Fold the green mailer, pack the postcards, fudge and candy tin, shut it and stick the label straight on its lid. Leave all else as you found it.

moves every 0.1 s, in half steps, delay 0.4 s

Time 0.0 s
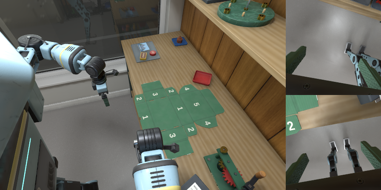C550 R499668298499600499527499404110e501611222 L442671388500600499527499404110e369602411

hold
R500498500 L500498500e506472501
Le514450504
Re506506499 L502498500e512448500
R500498500e512512500 L502498500e511456498
Re514514500 Le511460496
Re514516500 Le509462493
Re516518501 Le508468489
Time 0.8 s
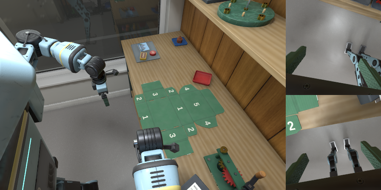C550 R499668298499600499527499404110e501611222 L442671388500600499527499404110e370597411

Re518524501 Le504476486
R500498498e518526503 Le503482484
Re516524503 L502494500e499486484
Re515526505 Le495494481
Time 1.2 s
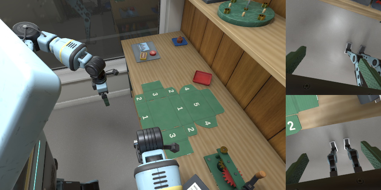C550 R499668298499600499527500404110e504614222 L442670388500600499527499404110e372589410

Re515528506 L500498500e493500481
R498500500e513530508 Le491506478
Re511528508 Le489510478
Re511528508 Le489516480
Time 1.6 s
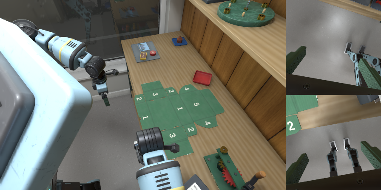C550 R499667298499600499527500404110e507620222 L442670388500600499527499404110e373585407

R500500500e509526508 Le487518480
Re507526507 Le487522482
Re507524509 Le488524484
Re505522509 L500500500e488524484
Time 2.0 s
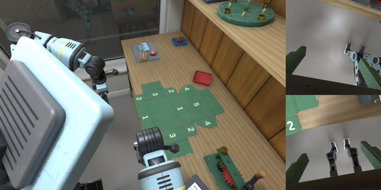C550 R499668298499600499527500404110e510626224 L442670388500600499527499404110e372586403

Re505522509 Le490526484
Re505522509 Le490526484
R500500500e503520507 Le492526487
R498502500e503516507 Le494524489
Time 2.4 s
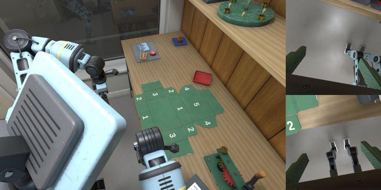C550 R499668298499600499527499404110e512632225 L442670388500600499527499404110e369590399

Re503516507 L500502498e493522491
Re501514506 Le495520491
Re501512504 Le495518493
Re501510504 Le497514493
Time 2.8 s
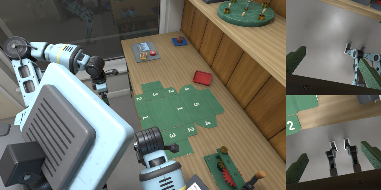C550 R499668298499600499527500404110e513636227 L442670388500600499527499404110e367596395

R500502500
Re502508502 L500502500e498510498
Le498510498
hold
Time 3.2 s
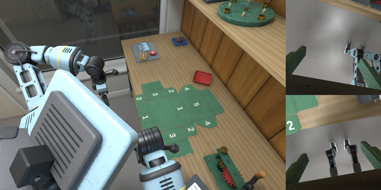C550 R499668298499600499527500404110e514639228 L442670388500600499527499404110e366601393

hold
hold
hold
hold
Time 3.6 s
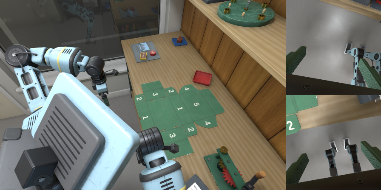C550 R499668298499600499527500404110e514641228 L442671388500600499527499404110e366603392

B501503500
B502506500
B503510499
B504514499
B505518499
B506522499
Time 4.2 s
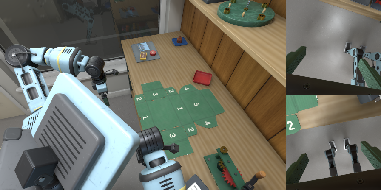C550 R499668298499600500527500404110e514641229 L442670388500600500527499404110e366603393

B507525499
B508528498
B508530498
B509532498
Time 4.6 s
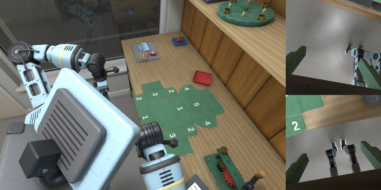C550 R499668304499600500527500404110e514641234 L442670394500600500527499404110e366603399

B510535498
B510536498
B510538498
B511538498
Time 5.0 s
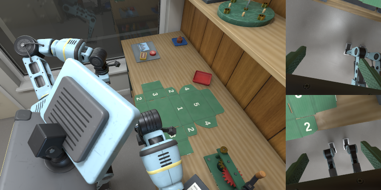C550 R499668316499600499526500404110e513641246 L443671406500600499526499404110e367603411

B511539498
B511539498
B511538498
B511537498
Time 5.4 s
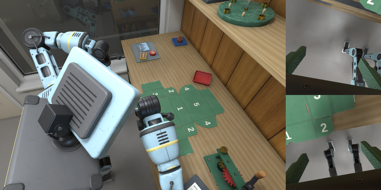C550 R499668331499600499526500403110e513641261 L443671422500600499526499403110e367603427

B510536498
B509535498
B509533498
B509530498
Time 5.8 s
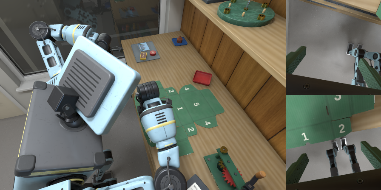C550 R499668348499600499525499403110e513641278 L444671440500600499525499403110e368603445

B508527499
B507524499
B506521499
B505518499
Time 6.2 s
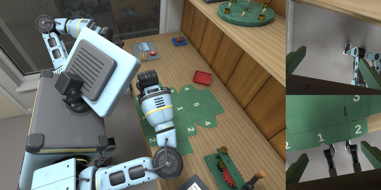C550 R500668363499600499525499403110e513641293 L445671455500600499525499403110e369603461

B504514499
B503510499
B501507500
hold
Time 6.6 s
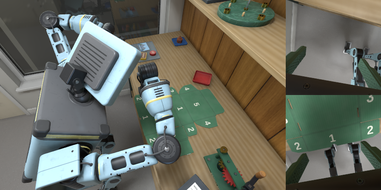C550 R500668374499600499524499403110e513641304 L446671466500600499524499403110e370603472

hold
hold
hold
hold
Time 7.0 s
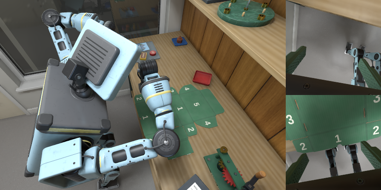C550 R501668379499600499524500403110e513641309 L446671471500600499524499403110e370603477

hold
hold
hold
R549498473512512478460e502462438 L533492534512508476460
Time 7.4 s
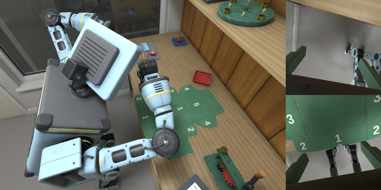C550 R500668379499600499524500403110e513641309 L446671471500600499524499403110e370603477

R600494447521522457460e497428380 L566484567526518453460
R617488430521524447460e488432371 L579476577533522445460
R611488427517520446460e486470395 L578472579537524447460
R603488425509516447464e487492407 L576472579540526450464
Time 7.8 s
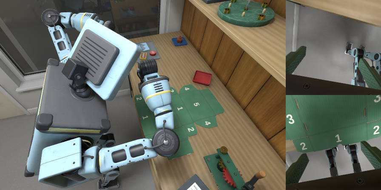C550 R501668379501600500524500403110e513641309 L447671472502600500524500403110e370603477

R595486424502512448500 L573470574546528453500
R585484424498510449500 L567466561547530457500
R572484429495506453500 L559466550548534463500
R561482437491502458500 L551468538550536465500
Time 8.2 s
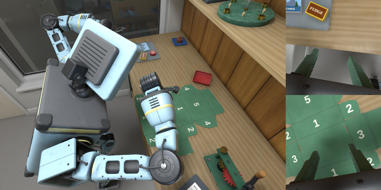C550 R525666364540591511509508401054e512629285 L463666488541589520510517402054e364610479

R550482443486498461500 L543470525551536470500
R540482452483494467500 L535470512553538474500
R531484460482490471500 L528470502554538476500
R523486471481484477500 L521474493554536478500
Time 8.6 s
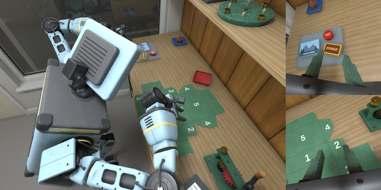C550 R543663348570571506505503400040e508630269 L477659501571562533498548412040e361617482

R517488480481482481500 L516476486556534481500
R512490488480480487500 L516478478557534483500
R507494493481480491500 L517480470557534483500
R502498498483478493500 L516484464559532485500
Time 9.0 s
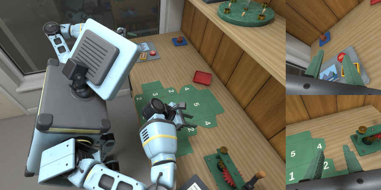C550 R551659338585553503511489401040e505631260 L484652503590534529489579440040e358623483

R498500502485478495500 L515486458559530487500
R494500501486478500500 L514490452559530487500
R491504503487480504500 L514494450561530487500
R489506504491482507500 L514496448561530487500
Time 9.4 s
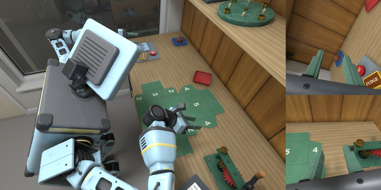C550 R553658336588546510524474406040e502631254 L488648497598512514491598481040e356635485

R488508502494484509500 L513500445560530489500
R484508501498486512500 L511504441560532489500
R482508501500486514500 L509508441558532489500
R480510501501488516500 L508510440558532489500
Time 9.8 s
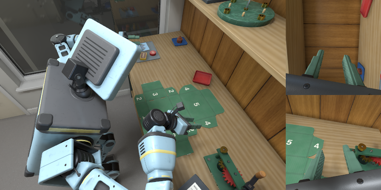C550 R552658336586548519538465415040e499632249 L490646487600500494501596527040e358645488

R478512498503492519500 L504512440559532487500
R474512498505494519500 L502516439557534487500
R474512500507494521500 L500518439555536486500
R472514500506496523500 L498520439555538485500
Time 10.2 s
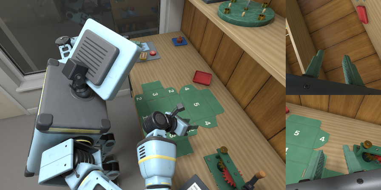C550 R548660336579556527550468420040e497632246 L493647474596500471520574564040e362651491

R472516500506498523500 L496520439553540482500
R470516499506500523500 L493522440552540482500
R470518499506502525500 L493524442552540482500
R470520499504502525500 L491526444549542484500
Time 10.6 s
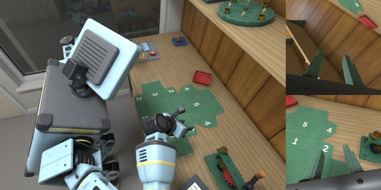C550 R542662336568566533558479421040e494633243 L493650461585507448545539580040e368653494

R470520497504504525500 L491526444549544484500
R468522497502506527500 L490528446550546482500
R468522497502508527500 L490530450548546481500
R468524497500508526500 L491530452547546483500
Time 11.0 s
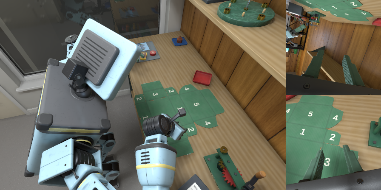C550 R536666336555575536560494420040e493634241 L491655448568521430571501570040e376652497

R466526497498510526500 L491532454547546485500
R466528495496510526500 L491534458545546485500
R466528495494510525500e505492507 L490536460545548485500
R467526493494510523500 L492538462547548485500
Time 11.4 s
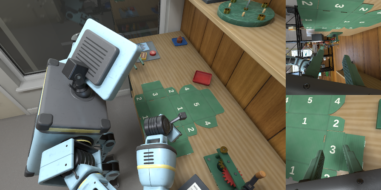C550 R529671336542584535556507417040e493634241 L489662437547540421588470537040e387650499

R467526493494512523500 L492538464547548485500
R467528493492512523500e507504505 L491538468545548487500e573478489
R467526493491510521500 L493538470544548489500e573476487
R465524492489510520500 L492538472546550489500e576474482
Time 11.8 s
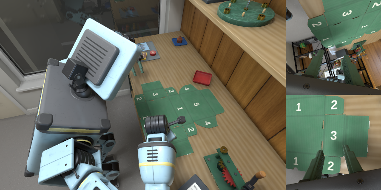C550 R522676334528591530548514413040e495634242 L487669428525563426588454491040e401648500

R465526492489512520500 L492538474547550487500
R467526491489512518500 L491536478546548489500
R467524491489510517500 L491534480544548489500
R465524492489510517500 L491534480544550489500
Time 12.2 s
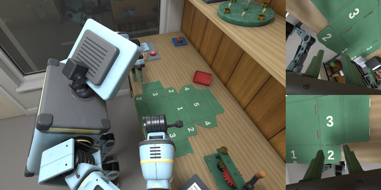C550 R514682333515596522538515409040e496634244 L485678421509583445572457445040e417644498

R467520493490508515500 L492530485542546491500e565470462
R479512493494504509500 L495518491527530494500e541478474
R492504497497502504500
hold
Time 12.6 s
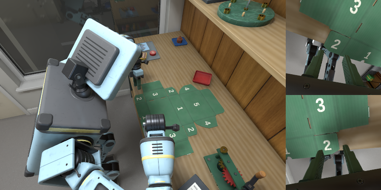C550 R507687331503599513528512405040e498634247 L483686417502597475541476412040e433639493

R502500502500500500500
R502504500 L500504500
R499526504 L496528499
R497550508 L494552499
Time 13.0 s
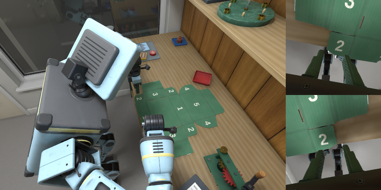C550 R503690330498600509524509403040e499635248 L482689415502600491524491403040e442635487

R497560508 L494560499
R499554506 L496554499
R499540504 L496540499
R500528502 L498528500
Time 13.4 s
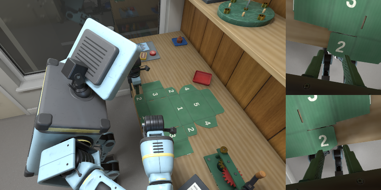C550 R503693330498600509524510403040e500636249 L482693415502600490524490403040e442636488

R498516500 L500516500
hold
L500510500500500500500
hold
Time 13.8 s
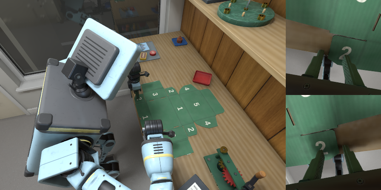C550 R503704332498600509525509404040e502641250 L481703415502600490524490403040e443642488

hold
R497506508e501496506 L502506490e509494493
R495504515e508496513 L503504482
R495504519e508498513 L505502479
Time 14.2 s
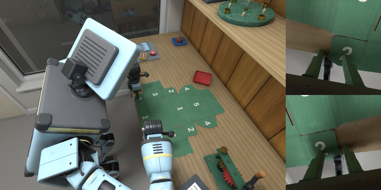C550 R503704332498600509525509403040e502642250 L481703415503600491524491403040e443643488

R495502517 L505502481
hold
R498500510 L503500492
R498494510 L501494492
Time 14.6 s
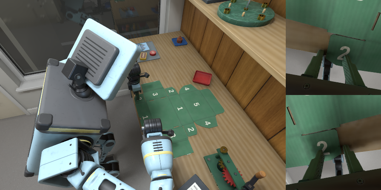C550 R502704333498600508525508403041e503641252 L481703413502600492524492403041e445641487

R496486510 L501486492
R496478510 L504478490
R496474512 L504474486
R495472515 L505470483
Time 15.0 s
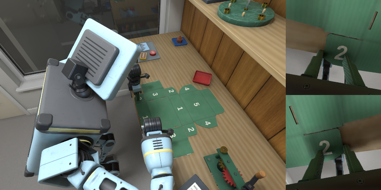C550 R502704334498600507524507403042e504640254 L482703412502600492525492403042e447641486

R495470519 L505470481
R495472521 L506472477
R495476521 L506476477
R499488508 L502488490
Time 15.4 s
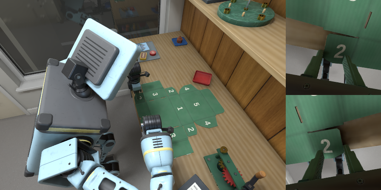C550 R502699335498600507524508403042e503639254 L482699412502600493525492403042e447639486

R503500492508500501500 L499502508492500499500
R506518477514500504500 L494520525486500498500
R507532469517500505500e466530436 L491532531483500495500
R505538479517500505500 L495538521483500495500
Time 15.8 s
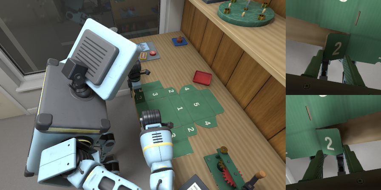C550 R501693337498600507524508403041e504635256 L482693409502600493524492403041e448636484

R500534498519500505500 L499534504481500495500
R497516518527500506500 L505516485475500494500
R493498529535500508500 L509498471467500491500e467518517
R493488529537500508500 L509488471463500490500e463518516
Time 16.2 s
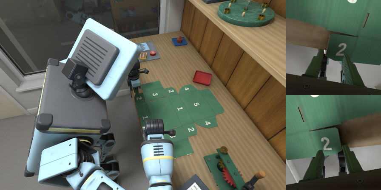C550 R502698332496598517524518405040e500640248 L481698414504598483524482405040e441641489

R492486527537498510500 L506488473461500490500e456522519
R492490527537498510500 L506492473463500490500
R494492527533500509500 L508492475469500491500
R497496518519500505500 L505494483481500495500
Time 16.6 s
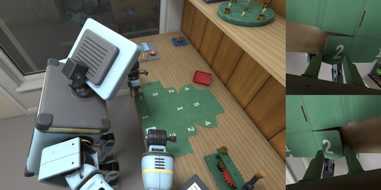C550 R501701336491592537522539410041e495646240 L482700411510592463523462410041e433647493

hold
R500500500502500500500
hold
hold
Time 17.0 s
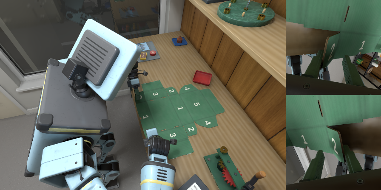C550 R500699341485580559519560423040e490651235 L484698405515580442519440422040e426652496

hold
R500500500500500500460 L500500500500500500460
hold
hold
hold
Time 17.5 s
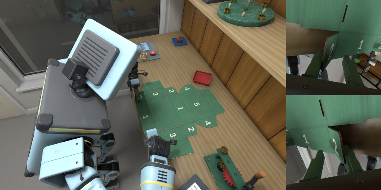C550 R500699342485579560519562424040e490652234 L484698405515579441519439423040e425652497

hold
L500502502
R504498501499504506500 L503498507497496508500
R517486509498516528500 L516486517487484528500
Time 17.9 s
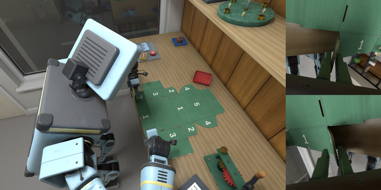C550 R500699342485579560519562424012e489652234 L484698405515579440519439423003e425652497

R530476515496532548500e521490522 L528478527479466545500
R539480510494550548500 L534480528481448546500
R538490502491562541500 L531488523487438541500
R533496493489564541500 L525494520491436541500e489486502
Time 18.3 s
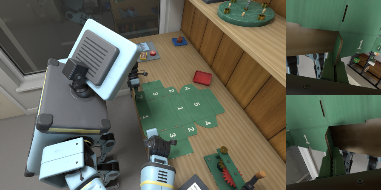C550 R500698342484578561517563424002e490652234 L484698405515578439520438424002e425652497

R530500491487562544500 L523500522491438545500e491486503
R526506488486560548500 L521504524490438547500e491490503
R520508491486558550500 L513506518488440549500e489496502
R513508494486556550500 L508508511488444551500e491494503
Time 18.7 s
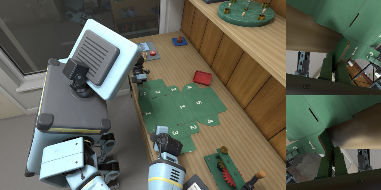C550 R506694345477572565476560424007e492651237 L490694409510572432558440445008e426653497

R509508495486554548500 L505508509488446551500e498492500
R507506495488552549500 L503508507488446551500
R505504497488550549500 L501508504488448551500
R504502501486550550500 L502506502488452551500
